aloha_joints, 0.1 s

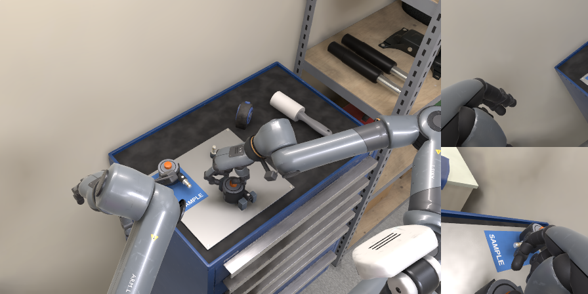R joints 96 79 -88 125 83 -44 32, 554 -91 61, 5 1 -100, 74 67 4, 14, tips 17 26 104, 26 69 109, 6 44 75, -13 40 66. L joints 84 87 -39 116 92 -95 51, 519 243 287, 0 0 -100, -100 0 0, 96, tips 17 13 122, 29 -106 123, 6 -107 125, -18 -107 121. Torso joints 601. Base. Camera -6 448 1100, 48 -44 -76, -64 -76 4
[1.474, 1.513, -0.680, 2.024, 1.601, -1.665, 0.894, 1.00, 0.017, 0.013, 0.122, 0.029, -0.106, 0.123, 0.006, -0.107, 0.125, -0.018, -0.107, 0.121, 1.684, 1.378, -1.543, 2.187, 1.452, -0.763, 0.553, 0.14, 0.017, 0.026, 0.104, 0.026, 0.069, 0.109, 0.006, 0.044, 0.075, -0.013, 0.040, 0.066, 0.601, 0.000, 0.000, 0.000]

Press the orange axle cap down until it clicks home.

[1.477, 1.500, -0.686, 2.010, 1.593, -1.668, 0.889, 1.00, 0.017, 0.013, 0.122, 0.029, -0.106, 0.123, 0.006, -0.107, 0.125, -0.018, -0.107, 0.121, 1.661, 1.369, -1.561, 2.182, 1.425, -0.742, 0.561, 0.17, 0.017, 0.023, 0.109, 0.025, 0.069, 0.109, 0.006, 0.044, 0.074, -0.013, 0.040, 0.067, 0.600, 0.000, 0.000, 0.000]
